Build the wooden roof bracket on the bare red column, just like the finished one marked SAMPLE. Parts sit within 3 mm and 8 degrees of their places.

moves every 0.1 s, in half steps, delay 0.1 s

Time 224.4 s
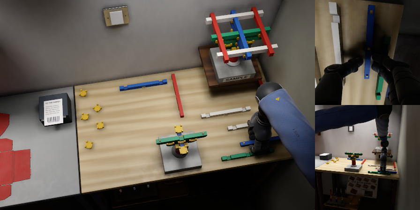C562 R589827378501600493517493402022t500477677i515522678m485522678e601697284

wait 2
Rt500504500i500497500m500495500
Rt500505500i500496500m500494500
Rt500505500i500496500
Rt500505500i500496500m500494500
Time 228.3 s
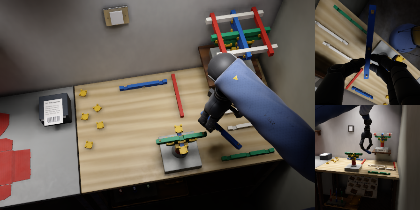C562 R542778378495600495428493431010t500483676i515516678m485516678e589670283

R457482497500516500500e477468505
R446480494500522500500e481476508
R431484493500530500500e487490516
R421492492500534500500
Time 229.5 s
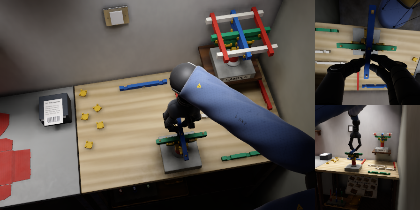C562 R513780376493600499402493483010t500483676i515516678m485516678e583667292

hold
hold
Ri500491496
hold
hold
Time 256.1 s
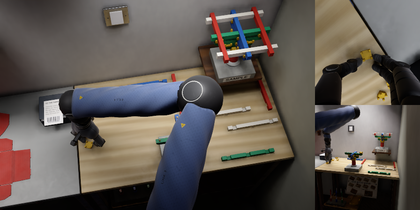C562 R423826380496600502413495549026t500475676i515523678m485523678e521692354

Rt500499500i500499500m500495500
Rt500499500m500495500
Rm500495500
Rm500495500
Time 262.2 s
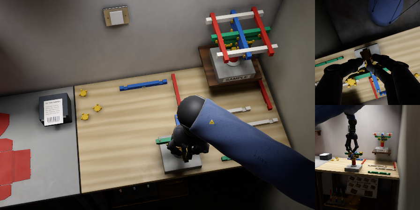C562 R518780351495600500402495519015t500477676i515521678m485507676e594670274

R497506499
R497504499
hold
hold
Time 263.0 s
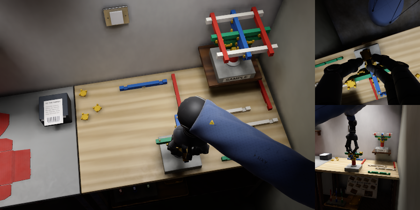C562 R518782351495600500402495520015t500477676i515521678m485507676e594671274

Rt500497500i500503500m500503500
Rt500496500i500504500m500505500
Rt500492500i500507500m500511501
Rt500495500i500504499m500516501
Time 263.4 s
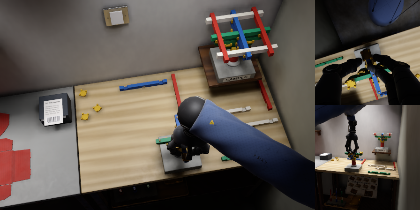C562 R518782351495600500402495520022t500473676i515524679m485511676e594671274

Rt500499500m500514501
Rm500510501
hold
R496490498
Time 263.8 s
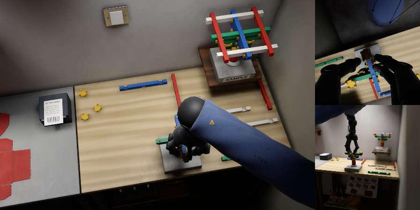C562 R518782351495600500402495520033t500471676i515528678m485526678e594671274

R496476498
R489468509500498500500
R470476534500492500500e475478531
R447484558500488500500e457476562
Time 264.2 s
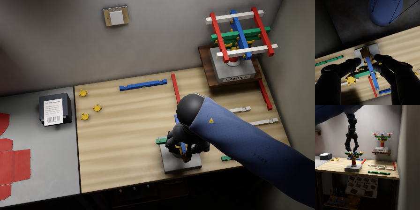C562 R516777353495600500402495518034t500471676i515528678m485527678e593670274

R430490572500488500500e447480580
R419496574500488500500e442486588
R416506569502488499500e439492590
R416516565503488501500e440502587
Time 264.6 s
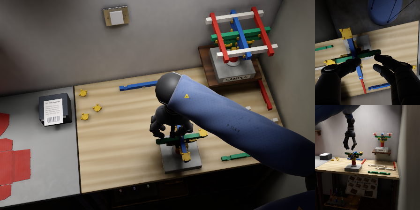C562 R502777369495600498401495509034t500471676i515528678m485527678e581664291

R414524563503486501500e440510584
R415530560503486501500e437514584
R416538557503488501500e438520581
R416542557503488501500e437526579
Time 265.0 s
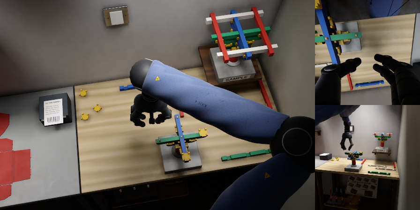C562 R484783382495600498400495499034t500471676i515528678m485527678e567664310

R417544556503488501500e435530576
R417546556501488502500e431532574
R418548553501488502500e429532570
R420548552503488501500
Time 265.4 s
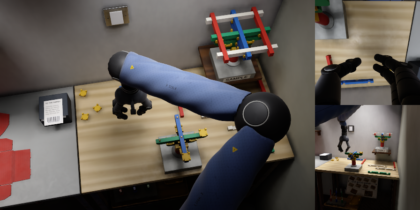C562 R466793395495600497401495490034t500471676i515528678m485527678e551669328

R417548552503488501500
R417548552503488501500
R416550550503488501500e417538556
R417548549503486501500
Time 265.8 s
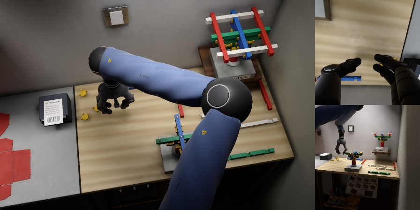C562 R449804407495600497402495481034t500471676i515528678m485527678e534676342

R421544547503486501500
R425540542503488501500
R435536535503488501500
R449528528503488501500e441522524
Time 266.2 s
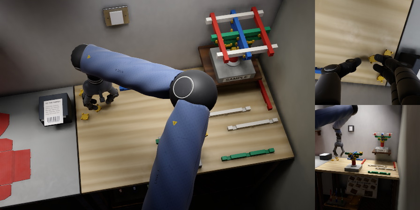C562 R432814417495600497404494472034t500471676i515528678m485527678e516684352

R461520521502488499500e452514517
R473512513502488499500
R481506508503488501500
R491502504503490501500
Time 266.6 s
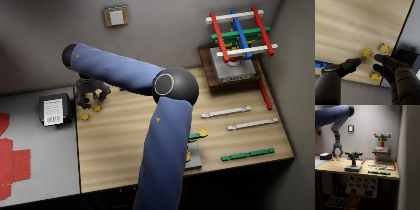C562 R425818421496600497407495463034t500471676i515528678m485527678e505687357

R496500501
R497498499
hold
hold
hold
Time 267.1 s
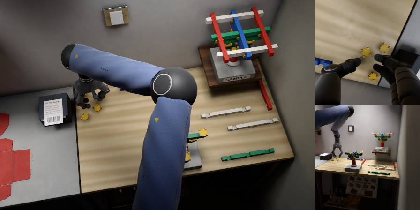C562 R424818422495600498409495460034t500471676i515528678m485527678e504687357

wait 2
R497510499
R497522499
R497532499
R497532499
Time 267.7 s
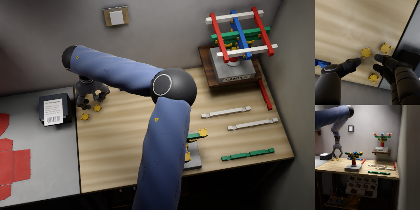C562 R424822422495600498409495460034t500471676i515528678m485527678e504689358

R499524498
R499512498
R499504498
hold
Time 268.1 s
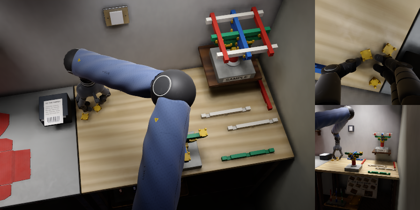C562 R424826422495600498409495460034t500471676i515528678m485527678e504693359

hold
hold
hold
R499498498
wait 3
Rt500505500i500496500m500495500
hold
hold
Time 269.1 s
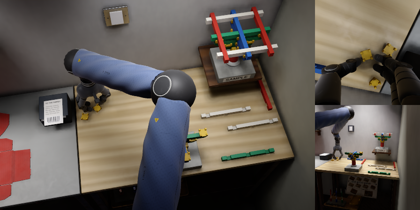C562 R424827422495600498409495460030t500473676i515526678m485525678e504693359

Rt500505500i500496500m500495500
Rt500504500i500496500m500495500
Rt500505500
Rt500499500i500501500m500495500
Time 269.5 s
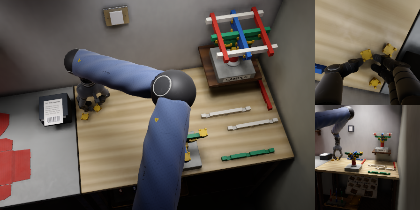C562 R424827422495600498409495460021t500478677i515523678m485519678e504693359

Rm500495500
Rm500495500
Rm500495500
Rm500495500
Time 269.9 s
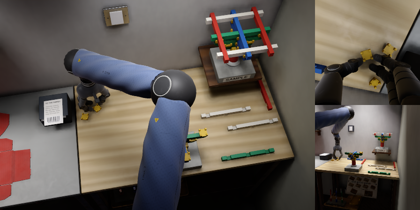C562 R424827422495600498409495460020t500477677i515524678m485514678e504693359

Rm500495500
Rm500495500
Rt500502500i500499500m500499500
Rt500506498i500496499m500498498
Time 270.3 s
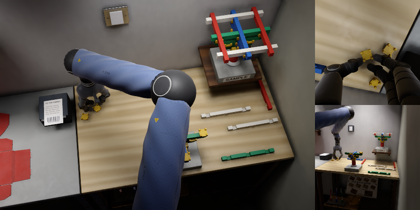C562 R424827422495600498409495460017t500476677i515524678m485509678e504693359

Rt500505500i500495500m500498500
Rt500501500i500499500m500499500
Rt500502499i500497499m500498500
Rt500504498i500496498m500497499
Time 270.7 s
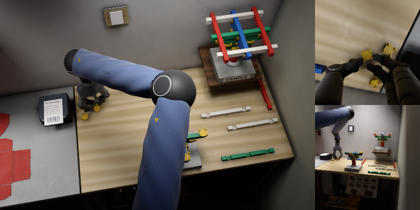C562 R424827422495600498409495460015t500478677i515524678m485507678e504693359

Rt500505498i500495498m500496499
hold
Ri500495499
hold
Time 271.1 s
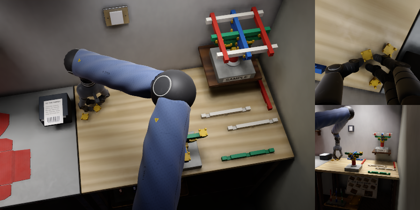C562 R424827422495600498409495460012t500480676i515524678m485504677e504693359

hold
R499482498
R502464496500502500500e503480493
R523456485500506500500e525472486
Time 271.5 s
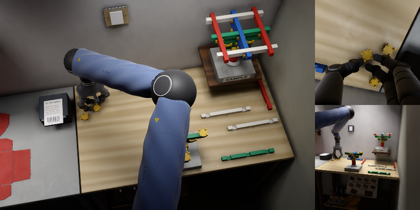C562 R424825422495600498408495460012t500480676i515524678m485503677e504692359

R549456473500510500500e552470478
R570454461500512500500
R579450456500514500500
R581448452497514499500
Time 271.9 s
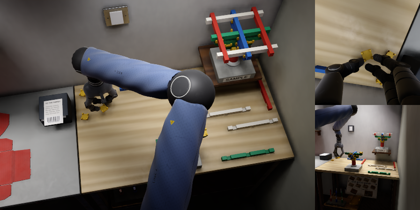C562 R436815416495600499406495467012t500480676i515524678m485503677e515685353

R583448451497512499500e580468455
R583448451499512498500e580466450
R582450449499514498500e578468447
R580450450497514499500e577472445
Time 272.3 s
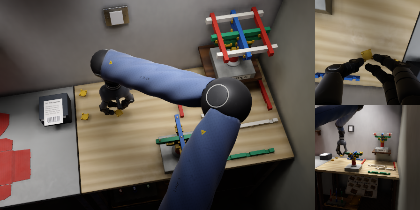C562 R454804405495600500403495477012t500480676i515524678m485503677e534677342

R583450451497514499500e576474441
R583450451497514499500e574476438
R583452451497512499500e570478435
R583452451499512498500e569480434
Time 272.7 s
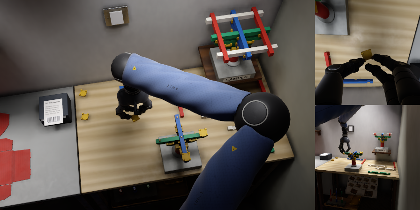C562 R472794395495600499401495487012t500480676i515524678m485503677e551670328

R583452451499514498500e567480430
R583454451497514499500e565484427
R585454452497512499500e562488424
R584458453499512498500e560490423
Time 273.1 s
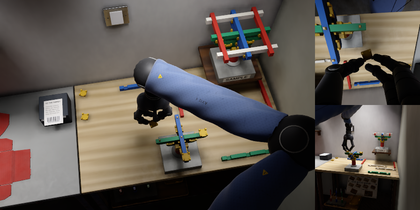C562 R490784384495600500400495497012t500480676i515524678m485503677e566665312

R580462455499514498500e554494429
R572472460499514498500e548500438
R559482466499512498500e538504449
R546494472498514497500
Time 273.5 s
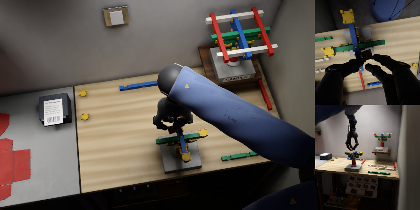C562 R507778375495600501400495506011t500480676i515524678m485503677e579664295

R532502479497514499500
R517506489497512499500
R508504495499510498500t500503499i500494498
R501502497
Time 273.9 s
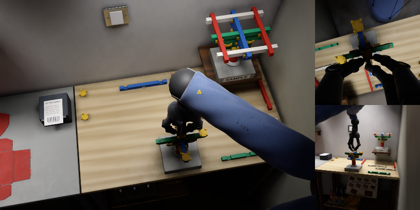C562 R514779371495600500401495516011t500480676i515524678m485503677e584666289

hold
hold
hold
R497496499500502500500
hold
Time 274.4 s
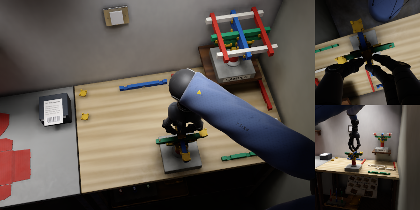C562 R514779371496600500402496517011t500480676i515524678m485503677e584666289

hold
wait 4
R499500498
R502504496498502501500
R503506498497504502500
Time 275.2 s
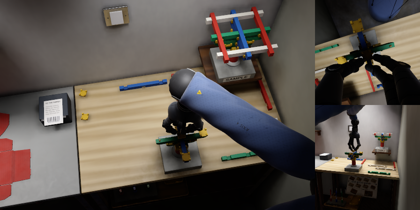C562 R514779371496600500402496518011t500480676i515524678m485503677e584666289

R502508499
R499508498
R496504498
R496500498
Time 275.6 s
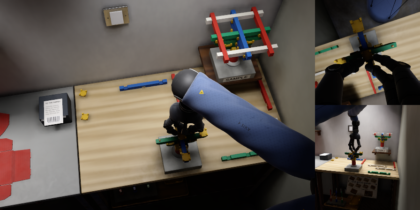C562 R515781371495600498402495520011t500480676i515524678m485503677e585668289

hold
R499498498
hold
hold
Rt500502500i500496499
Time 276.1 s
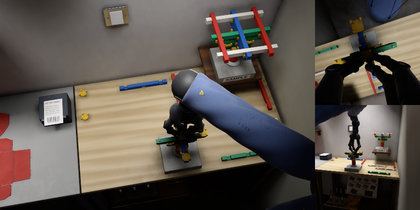C562 R515782371495600498402495520011t500480676i515524678m485503677e585668289

Rt500501500i500499500
Rt500499500i500501500m500501500
Rt500498500i500503500m500503500
Rt500496500i500504500m500505500
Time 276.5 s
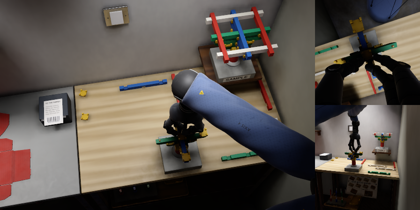C562 R515782371495600498402495520013t500479677i515524678m485503677e585668289

Rt500493500i500506500m500510501
Rt500493500i500506500m500520501
Rt500496500i500503500m500519501
Ri500499500
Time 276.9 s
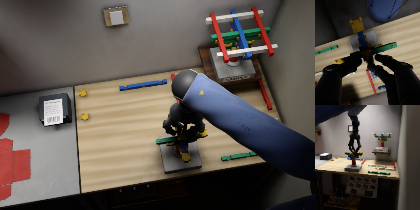C562 R515782371495600498402495520027t500472677i515530678m485513677e585668289

Ri500496500
R497492499i500497500m500503500
R496478498
R486466504500494500500e488482500
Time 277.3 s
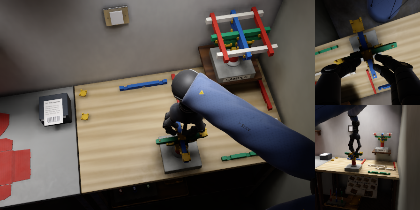C562 R515781371495600498402495520034t500471677i515528678m485527678e585668289

R462468518500480500500e469474522
R440480529499468498500
R432496535499462498500
R431510533502462499500
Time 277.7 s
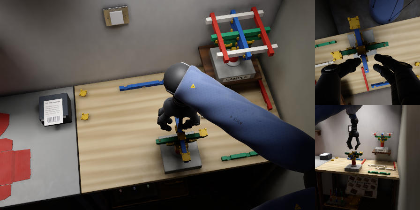C562 R508776374495600497400495507034t500471677i515528678m485527678e579663294

R433520529503464501500e457500554
R431524526501462502500e455502556
R430526524500462500500e453506557
R432530523502462499500e452508555
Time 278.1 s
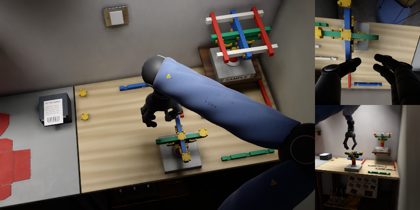C562 R494780381496600496402495478034t500471677i515528678m485527678e568661307

R434532524503464501500e453510552
R433530522501464502500
R432532520501462502500
R432532520503462501500
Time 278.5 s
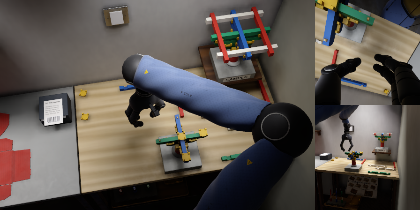C562 R480787387497600495412495452034t500471677i515528678m485527678e556662319

R432530520503462501500
R432530520500464500500e442510547
R432532520500464500500e438510545
R431532519501462502500e440514544
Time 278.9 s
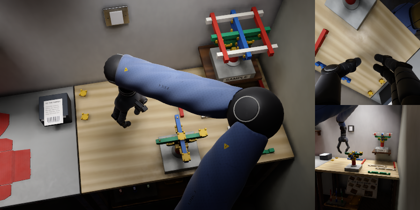C562 R466795392498600495429495429034t500471677i515528678m485527678e544665330

R434532519501462502500
R434530519503464501500
R432532520503464501500
R429530520501462502500
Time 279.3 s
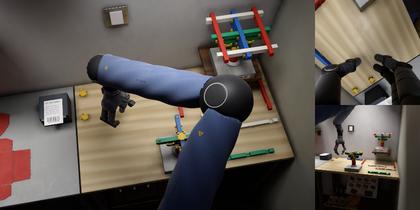C562 R452802397499600495452495413034t500471677i515528678m485527678e530667339

R430532521500462500500e427516535
R432532520502462499500e425514532
R432530520503462501500e429516530
R435530521501464502500e432518528
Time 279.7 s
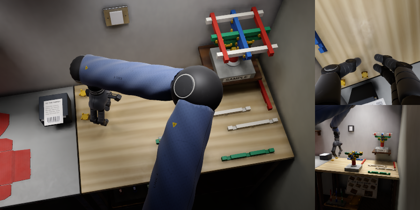C562 R439809401500600494475494403034t500471677i515528678m485527678e514670347

R437528520501464502500
R443526518501464502500
R455520515502462499500
R468514509502466499500
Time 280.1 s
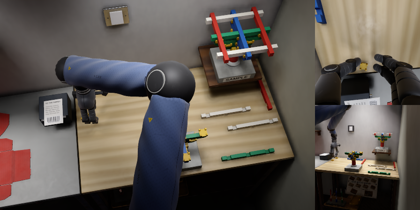C562 R424816406501600494506494400034t500471677i515528678m485527678e500673352

R477506505501478502500
R488504500501488502500
R496500501
hold
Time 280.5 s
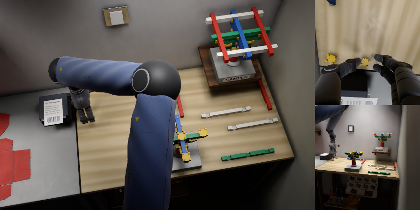C562 R419818408501600495524495403034t500471677i515528678m485527678e493674353

R499498498500500500500
R499498498
hold
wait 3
R499510498
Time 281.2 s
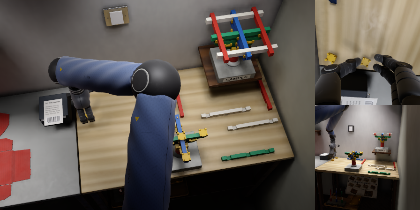C562 R419819408501600495525495403034t500471677i515528678m485527678e493674353

R499522498
R499530498
R498530501
R497522499
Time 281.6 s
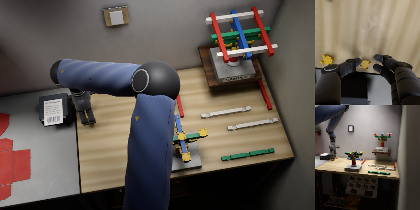C562 R419824408501600495525495403034t500471677i515528678m485527678e493677355

R499512498
hold
hold
R497498499
hold
